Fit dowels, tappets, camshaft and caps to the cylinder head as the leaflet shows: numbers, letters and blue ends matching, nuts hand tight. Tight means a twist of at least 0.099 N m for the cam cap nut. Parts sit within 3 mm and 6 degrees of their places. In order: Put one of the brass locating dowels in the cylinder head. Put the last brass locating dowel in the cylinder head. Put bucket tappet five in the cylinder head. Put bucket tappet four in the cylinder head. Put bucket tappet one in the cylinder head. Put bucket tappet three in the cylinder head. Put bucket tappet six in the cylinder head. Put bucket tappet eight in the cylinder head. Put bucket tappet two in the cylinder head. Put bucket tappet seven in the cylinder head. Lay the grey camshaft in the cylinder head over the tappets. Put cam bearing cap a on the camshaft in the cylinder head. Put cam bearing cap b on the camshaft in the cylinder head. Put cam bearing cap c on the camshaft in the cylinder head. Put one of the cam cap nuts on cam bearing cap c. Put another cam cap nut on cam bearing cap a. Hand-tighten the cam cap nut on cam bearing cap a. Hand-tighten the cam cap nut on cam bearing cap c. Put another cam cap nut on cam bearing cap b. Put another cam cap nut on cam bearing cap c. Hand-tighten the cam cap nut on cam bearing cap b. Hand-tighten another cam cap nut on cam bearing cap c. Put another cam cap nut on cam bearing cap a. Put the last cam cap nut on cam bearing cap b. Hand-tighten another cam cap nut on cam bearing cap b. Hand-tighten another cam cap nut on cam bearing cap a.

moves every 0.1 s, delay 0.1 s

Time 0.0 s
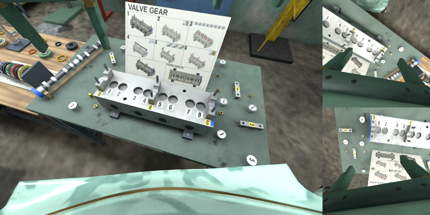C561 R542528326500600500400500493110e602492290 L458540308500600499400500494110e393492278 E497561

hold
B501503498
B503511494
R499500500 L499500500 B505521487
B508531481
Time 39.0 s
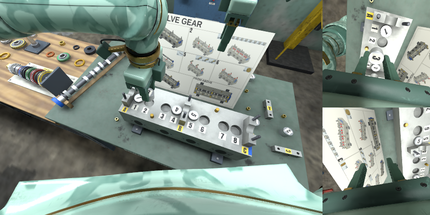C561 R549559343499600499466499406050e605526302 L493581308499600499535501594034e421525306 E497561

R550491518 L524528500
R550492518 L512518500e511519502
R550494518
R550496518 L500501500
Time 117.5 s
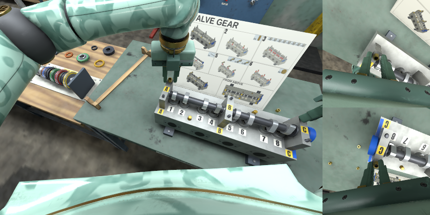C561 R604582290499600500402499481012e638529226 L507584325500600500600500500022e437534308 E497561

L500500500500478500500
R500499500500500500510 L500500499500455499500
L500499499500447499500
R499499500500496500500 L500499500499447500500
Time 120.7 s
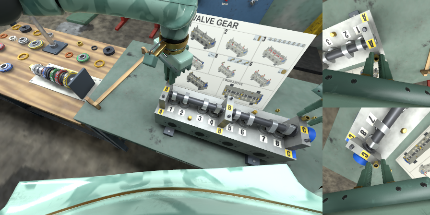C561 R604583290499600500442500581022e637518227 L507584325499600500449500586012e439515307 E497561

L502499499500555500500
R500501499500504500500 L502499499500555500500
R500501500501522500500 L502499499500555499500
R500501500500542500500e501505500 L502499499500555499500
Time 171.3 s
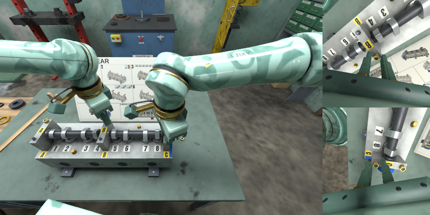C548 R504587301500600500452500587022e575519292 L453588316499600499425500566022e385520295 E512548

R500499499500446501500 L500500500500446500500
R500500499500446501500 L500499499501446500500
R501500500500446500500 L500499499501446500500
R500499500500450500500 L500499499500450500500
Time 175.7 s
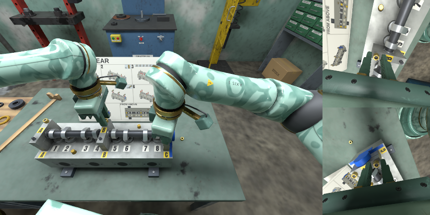C548 R504586301500600500470500405022e575548293 L453588316500600499504499400022e384536296 E512548

R500500500500457500500 L500499499500457500500
R500499500501448500500 L500500499500447500500
R500499499500446500500 L500500499500446500500
R500500499500446500500 L500499500500446500500
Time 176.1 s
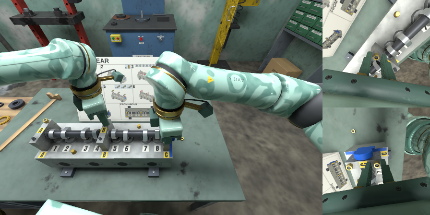C548 R504586301500600500522500402022e576543293 L453588316500600499553499415022e384535296 E512548

R500500500500446500500 L500499500500446500500
R500499500500446500500e502488500 L501499500500446500500
R500499500500446501500 L501500499500446500500
R500499499500446501500 L500500499500446501500
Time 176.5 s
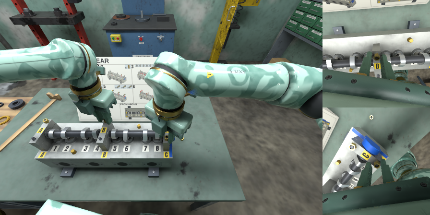C548 R504586301500600500586500448022e576536294 L453588316500600499598500480022e384532296 E512548

R500499499500446500500 L500499499500446500500e500489499
R500499500501446500500 L500499500500446500500
R500499500500446500500 L500499500500446500500
R501500499500446500500 L500499500500446500500
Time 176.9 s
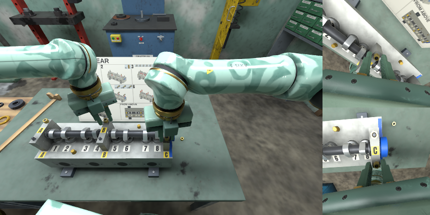C548 R504586301500600500597500526022e576530293 L453588316500600499583501556022e384528296 E512548

R500500499500446501500 L500500499500446500500
R500499499500446501500 L500500499500446500500
R500499500500447500500 L500499499500446501500
R500499500500446500500e499492499 L500499499500446500500
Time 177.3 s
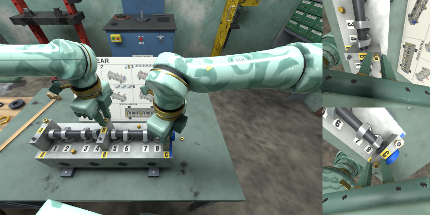C548 R504587301500600500548500588022e576524293 L453588316500600499517501599022e384525295 E512548

R500499500500446500500 L500500500500446500500
R500500499500446500500 L500499500500446500500e502489499
R500500499500446500500 L501499499500446500500
R500499499500446500500 L500499499500446500500
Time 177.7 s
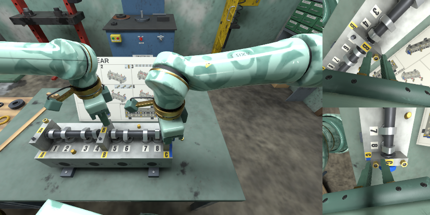C548 R504587301500600500470500596022e575520292 L453588316499600499440500580022e385522295 E512548

R500499500500446500500 L500500500500446500500
R500499500500446501500 L500500500500446500500
R500500500500446500500 L500499500500446500500
R501500499500446500500 L500499499501446500500
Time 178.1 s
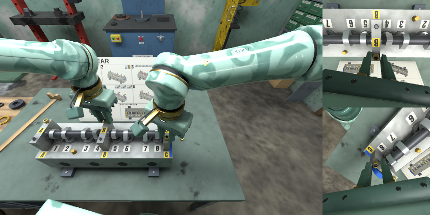C548 R504587301500600500411500545022e575516291 L453588316499600499401500512022e386518295 E512548

R500499499500450500500 L500499499501450500500e502488498
R500499500500468500500 L500499499500469500500
L501499500500489500500
L500500500
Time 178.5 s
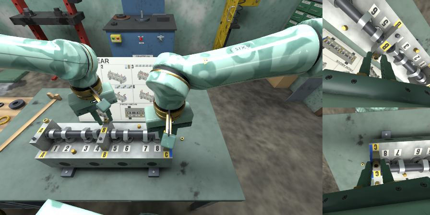C548 R504587301500600500402500479022e574513291 L453588316499600499414499448022e387514295 E512548

R500500499 L500500500500500500500
R500500499500500500478 L500500499500500500478
hold
R500500500500504500500 L500500499500504500500
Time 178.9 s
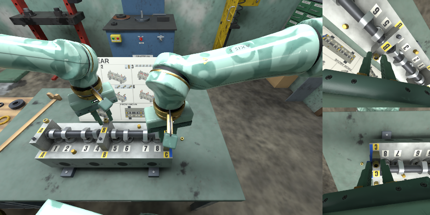C548 R504587301500600500402500478012e574513291 L453588316499600499415499447021e387514295 E512548

R500500500500523500500 L499500499500523500500
R500500500500543500500e502509502 L500500499499543500500
R500500500500552500500 L500500499499552500500
R500500500500553500500 L500500499500554500500
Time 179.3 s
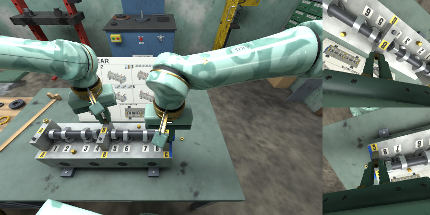C548 R504587301500600500401500510012e574515291 L453588316499600499403499476012e386516295 E512548

R500500500500554500500 L499500499500554500500
R500500500500554500500 L499500499500554500500
R500500500500554500500 L499500499500554500500
R500500500500554500500 L499500499500554500500
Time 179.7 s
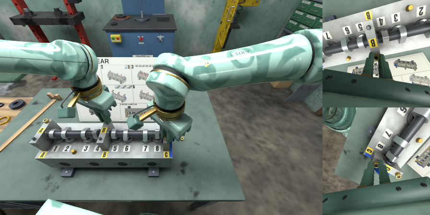C548 R504587301500600500438500579012e575519292 L453588316500600499416500554012e385520295 E512548

R499500500500554500500 L499500499500554501500
R499500500500554500500 L499500499500554501500
R499500500500554500500e502514502 L499500499500554500500
R499500500500555500500 L499500499500554500500
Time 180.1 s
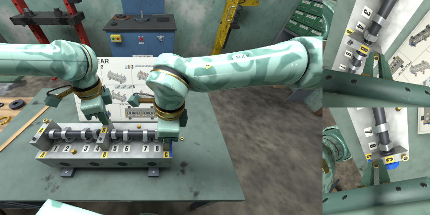C548 R504587301500600500513500599012e576522292 L453588316500600500480500598012e384524296 E512548

R499500500500555500500 L499500499500554501500e500504501
R499500501500554500500 L499500499500554501500
R499500501500554500500 L499500499500555501500
R499500501500554500500 L499500499500554500500
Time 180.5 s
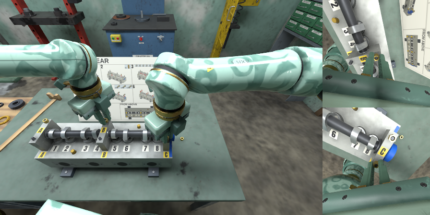C548 R504586300500600500581500559012e576527293 L453588316500600500557501582012e384526296 E512548

R500500501501554500500 L499500499499554500500
R500500501501554500500 L499500499499554500500
R500500501500554500500 L499500499500554500500
R500500501500554500500 L499500499500554500500
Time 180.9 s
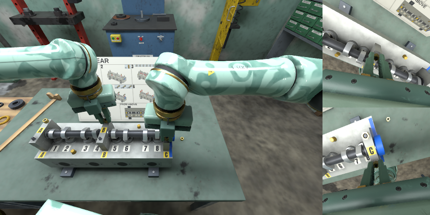C548 R504587300500600500598500482012e577533293 L453588316500600499599500516012e384530296 E512548

R500500501500554500500e498518500 L499500499500554500500
R500500501500554500500 L499500499500554501500
R500500501500555500500 L499500499500554501500e499504500
R500500501500555500500 L499500499500554500500
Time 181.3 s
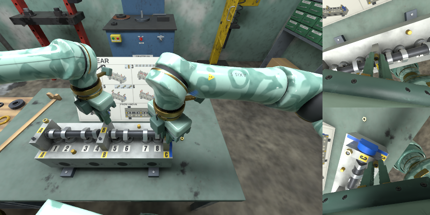C548 R504587300500600500556500417012e576540293 L453588316500600499580500440012e384534296 E512548

R500500501500554500500 L499500499500554500500
R500500500500550500500 L499499499500551500500
R500499500500532500500 L499499499500532501500
R500499500500512500510 L499499499500512501510
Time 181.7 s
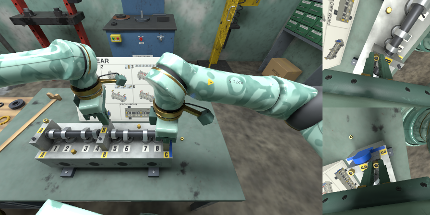C548 R504587300500600500480500402012e575546293 L453588316500600500514500401012e384537296 E512548

hold
hold
R500500500
R500500500500496500500 L500500500500496500500
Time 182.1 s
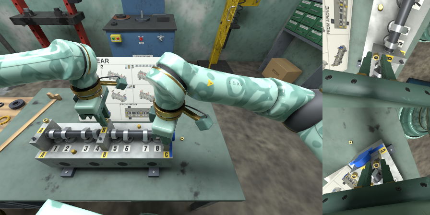C548 R504587301500600500470500405022e575547293 L453588316499600500503500400022e384537296 E512548

R500500499500477500500 L500500500500477500500
R500499499500457500500 L500500499500457500500
R500499499500448500500e502486501 L500499499500448500500
R500499500500446500500 L500499499500446500500
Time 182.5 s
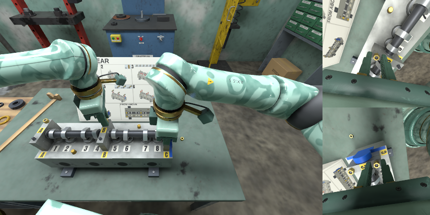C548 R504587301500600500502500400022e576544293 L453588316499600499535500406022e384536296 E512548

R500500499500446500500 L500499500500446500500
R500500499500446500500 L500499500501446500500
R500499500500446500500 L500500500501446500500
R500499500500446501500 L501500499500446500500e500490500
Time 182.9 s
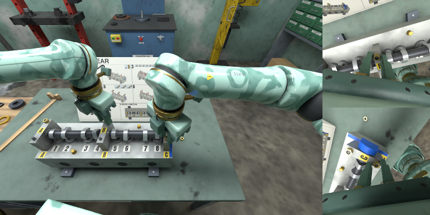C548 R504587301500600500574500432022e576537294 L453588316499600499592500460022e384533296 E512548

R500499499500446501500 L500499499500446500500
R501499499500446500500 L500499500500446500500
R501499500501446500500 L500499500500446500500
R500500500500446500500 L500499499500446500500
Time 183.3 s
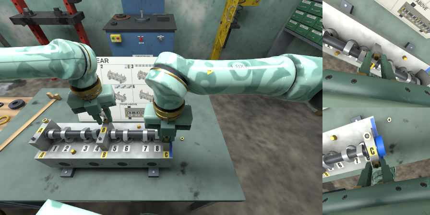C548 R504587300500600500600500506022e576530293 L453588316500600499592501539022e384529296 E512548

R500499499500447500500e500491499 L500500499500446500500
R500499499500446501500 L500500500500446500500
R500500500500446501500 L501499500500446500500
R500500500500446500500 L501499499500446500500
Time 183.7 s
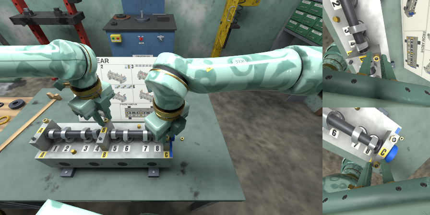C548 R504587301500600500565500576022e576526293 L453588316500600499536501593022e384526295 E512548

R500499500500446500500 L500499499500446500500e502489500
R500499499500446500500 L500499499500446500500
R500499499500446500500 L500499500500446500500
R500500499500446500500 L500500500500446500500
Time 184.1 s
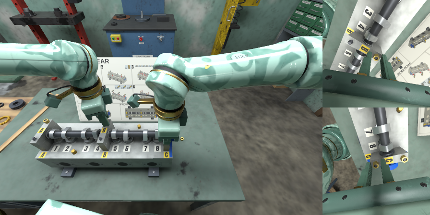C548 R504587301500600500490500599022e575521292 L453589316500600499458501591022e385523296 E512548

R500499500500446501500 L500500500500446500500
R500499499500446500500e500495499 L500499499500446500500
R501499499500446500500 L500499499500446500500e503489499
R500500500500446500500 L500500499500446500500
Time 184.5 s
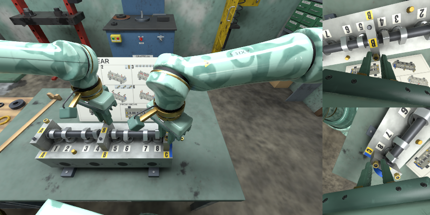C548 R504587301500600500421500562022e575517292 L453588316500600499405500532022e385519295 E512548

R500500500500446500500 L500499500500446500500
R500499499500450500500 L500499500500450500500
R500499499500468500500 L500499499500469500500
L500500499500489500500
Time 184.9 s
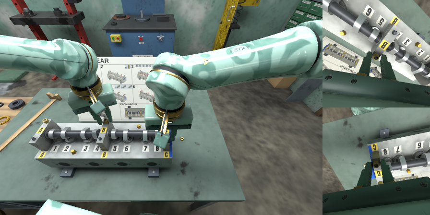C548 R504587301500600500401500488022e574514291 L453588316499600499410499456022e387514295 E512548

hold
hold
R500500500500500500478 L500499500501500500478
R500501500500504500500 L500500500501504500500
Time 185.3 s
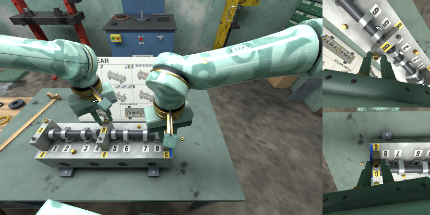C548 R504587300500600500402500478022e574514291 L453588316499600499415499447022e387514295 E512548

R500501500500523500500 L500500499500523500500
R500501500500543500500 L500500499499543500500
R500501500500553500500 L500500499499553500500
R500501500500555500500 L500500499500555500500
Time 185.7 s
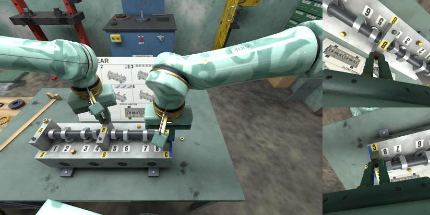C548 R504587301500600500400500510012e574515291 L453588316500600499403499477012e386516295 E512548

R500501500500556500500 L500500499500555500500
R500501500500556500500 L499500499500555500500
R499500500500555500500 L499500499500555500500e499505500
R499500500500555500500e503512502 L499500499500555501500
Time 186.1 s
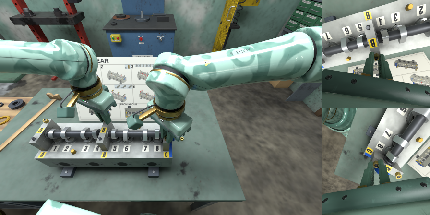C548 R504587301500600500439500579012e575518292 L453588316500600499416500555012e385521295 E512548

R499500500500556500500 L499500499500555501500
R499500500500556500500 L499500499500555500500
R499500500500555500500 L499500499500555500500
R499500500501555500500 L499500499500555501500
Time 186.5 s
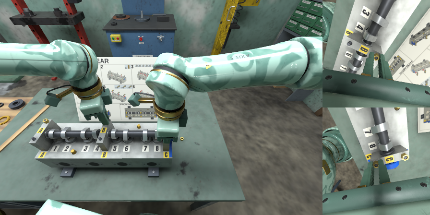C548 R504587300500600500516500599012e576522292 L453588316500600499483501599012e384524295 E512548

R499500501500556500500 L499500499500555501500
R499500501500556500500e500517502 L499500499500555500500
R499500501500555500500 L499500499500555500500
R499500501501555500500 L499500499500555500500
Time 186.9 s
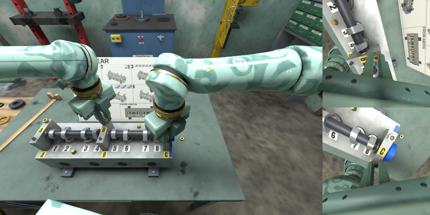C548 R504587300500600500583500556012e576527293 L453588316500600500560501580012e384527296 E512548

R499500501501556500500 L499500499500555501500
R500500501500556500500 L499500499500555501500
R500500501500555500500 L499500499499555500500e500504500
R500500501500555500500 L499500499499555500500
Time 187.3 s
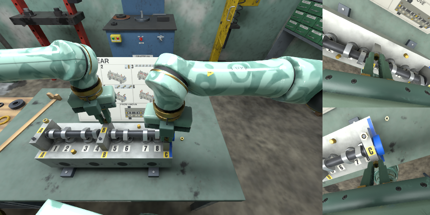C548 R504587300500600500598500478012e576533293 L453588316499600500599501510012e384531296 E512548

R500500501501556500500 L499500499500555500500
R500500501500556500500 L499500499500555500500
R500500501500556500500 L499500499500555501500
R500500501500552500500 L499500499500552501500
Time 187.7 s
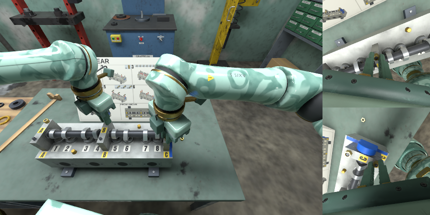C548 R504587301500600500551500414012e576540293 L453589316500600499576500435012e384534296 E512548

R500500500500533500500 L500500500500533500500
R499500500500513500500 L500500500499513499500
hold
L500500499500500500500
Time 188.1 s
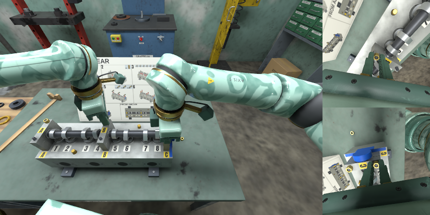C548 R505587301500600500505500400014e576544293 L453589316500600499535499406014e384536296 E512548

hold
hold
R500500500501500500510 L500500500500500500510
hold
R500500500500500500500
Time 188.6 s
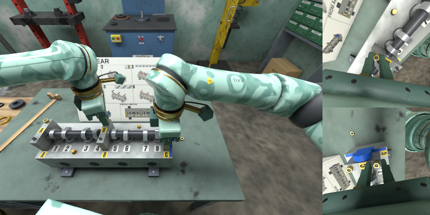C548 R505587301500600500504500400024e576544293 L453589316500600499535499406024e384536296 E512548

hold
R500498499 L501498499
R500492499e499499501 L500492499
R502484499 L502485500
